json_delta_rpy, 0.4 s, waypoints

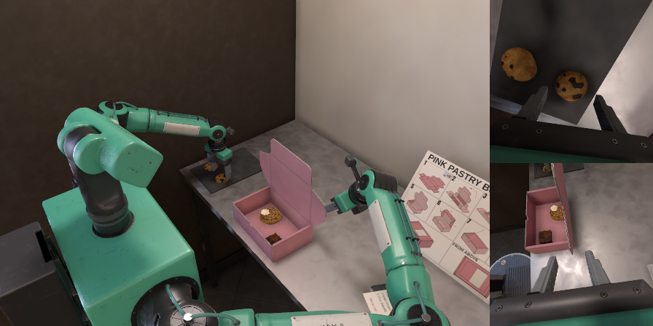R 647 -18 239, 0 64 -77, 100 -1 0, 45. L 568 539 47, 0 1 -100, 22 -98 -1, 74. Base. Camera -17 -638 1083, 41 68 -61, 83 -55 -7

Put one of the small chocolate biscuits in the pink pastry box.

{"right": {"position": {"x": -0.1, "y": -1.0, "z": 0.1}}, "left": {"position": {"x": 0.3, "y": -0.3, "z": -29.9}, "rotation": {"roll": 0.1, "pitch": -0.2, "yaw": -0.1}}, "base": {"forward": 0.6, "left": -0.2, "turn_left": 0.0}}
